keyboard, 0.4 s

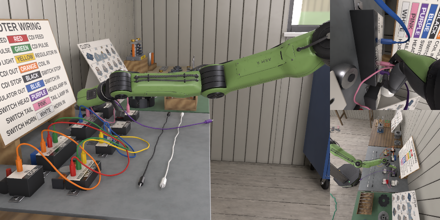R -260 301 1045, -13 55 83, -99 -3 -14, 0, tips 16 36 105, 19 56 108, 6 43 64, -10 41 57. Base. Camera 358, 0 28 96, 100 0 0

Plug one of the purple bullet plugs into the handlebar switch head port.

> a1 r3
